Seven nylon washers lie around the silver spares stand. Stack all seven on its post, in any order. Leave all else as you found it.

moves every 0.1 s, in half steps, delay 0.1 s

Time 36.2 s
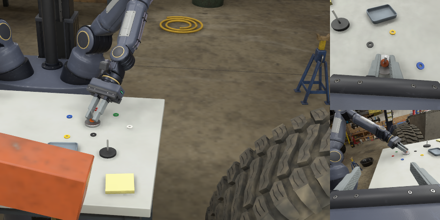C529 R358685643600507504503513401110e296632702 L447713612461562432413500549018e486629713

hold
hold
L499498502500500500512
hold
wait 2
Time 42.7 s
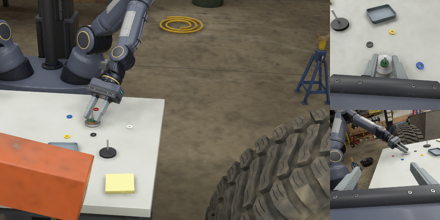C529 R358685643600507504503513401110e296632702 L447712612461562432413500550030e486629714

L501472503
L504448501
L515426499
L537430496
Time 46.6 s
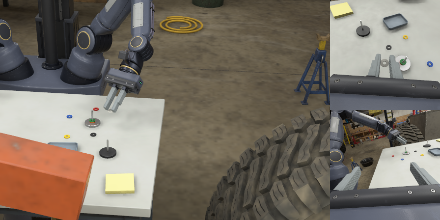C529 R358685643600507504503513401110e296632702 L458701611461561431413500549018e481624719

L449498507
L464506506
L478508507
L490508505
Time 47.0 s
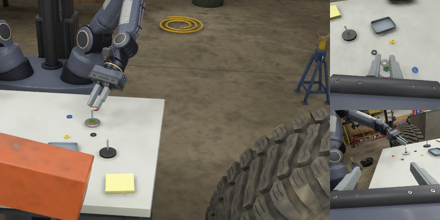C529 R358685643600507504503513401110e296632702 L448701612461561431413500550018e480623718

hold
L499500502
hold
hold
L499502502
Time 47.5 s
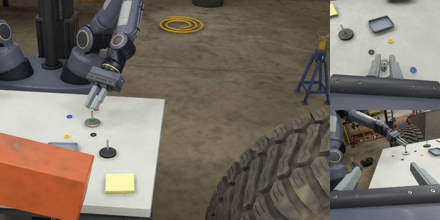C529 R358685643600507504503513401110e296632702 L447702612461561431413500550018e480623718

L498504499
L500506500
L499508502
L499510502
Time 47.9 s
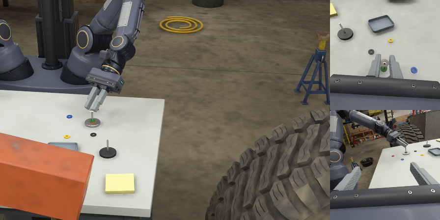C529 R358685643600507504503513401110e296632702 L447703612461561431413500550018e481624717

L499510502
L501516503
L501522503
L501524503
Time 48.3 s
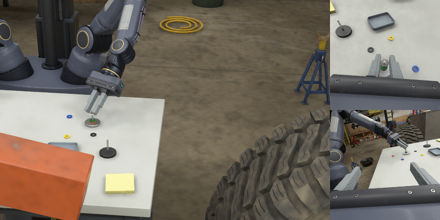C529 R358685643600507504503513401110e296632702 L447707612461561431413500550018e483626716

L499522502
L499516502
L499510502
hold
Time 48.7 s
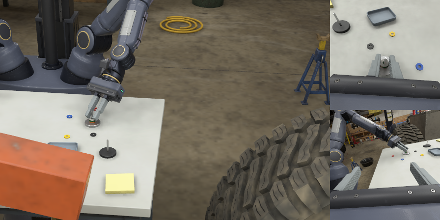C529 R358685643600507504503513401110e296632702 L447711612461561431413500550018e486629714

hold
hold
L499500502500500500512
hold
hold
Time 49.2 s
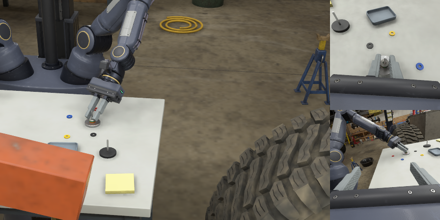C529 R358685643600507504503513401110e296632702 L447712612461561431413500550018e486629714

hold
hold
hold
L501488503e500498506
L501470503
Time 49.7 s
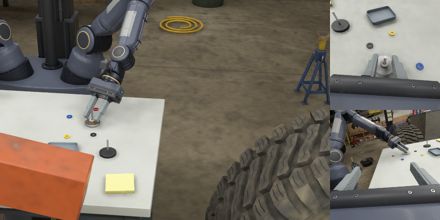C529 R358685643600507504503513401110e296632702 L447711612461561431413500550030e486629714

L503460486
L504460459
L508482441
L510518438
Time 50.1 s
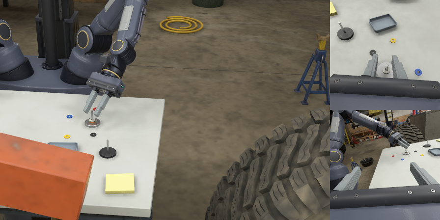C529 R358685643600507504503513401110e296632702 L448704606461561431413500550030e482627711

L510540448
L506548464
L504540482
L503526492
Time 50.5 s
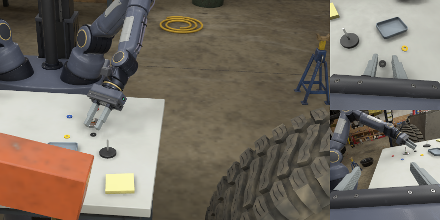C529 R358685643600507504503513401110e296632702 L449713596460561431413500550030e485635701

L501514498
hold
hold
L499500502500500500486
hold
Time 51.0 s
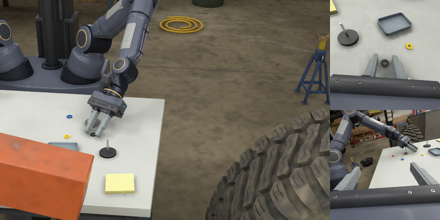C529 R358685643600507504503513401110e296632702 L450715595461561431413500550030e486636700

L501500504
hold
L499498502
L499486504
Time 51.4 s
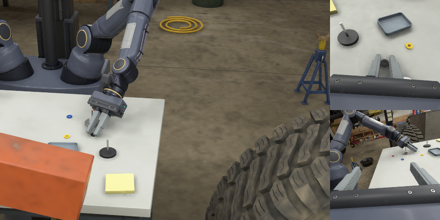C529 R358685643600507504503513401110e296632702 L450715595461561431413500550018e486636700

L499468510
L496448524
L493436538
L491442550
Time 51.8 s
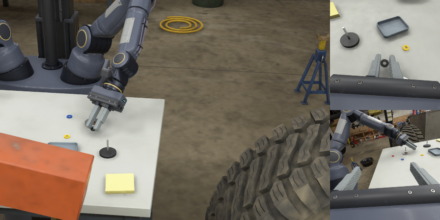C529 R358685643600507504503513401110e296632702 L449707599461561431413500550018e482629707

L491458554
L493478550
L493494544
L494506530
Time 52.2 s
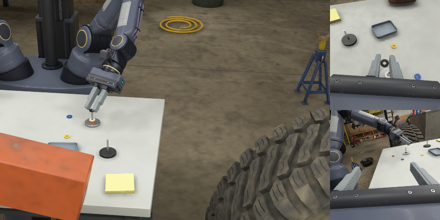C529 R358685643600507504503513401110e296632702 L447700609461561431413500550018e479623717

L497510514
L500508506
hold
hold
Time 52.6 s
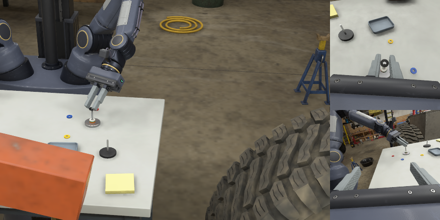C529 R358685643600507504503513401110e296632702 L447702612461561431413500550018e480623718

L499498502
hold
L499500502
L499504502
L499506502
L499508502
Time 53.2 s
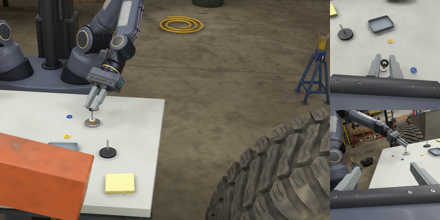C529 R358685643600507504503513401110e296632702 L447703612461561431413500550018e480624717

L501510503
L501512503
L499514502
L499518502
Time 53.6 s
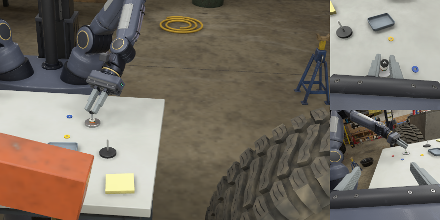C529 R358685643600507504503513401110e296632702 L447706612461561431413500550018e482625716

L499520502
L501520503
L499514502
L499510502
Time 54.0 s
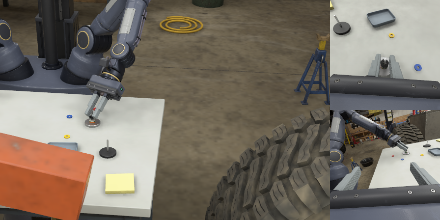C529 R358685643600507504503513401110e296632702 L447710612461561431413500550018e485628714

hold
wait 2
L499498502500500500511
hold
hold
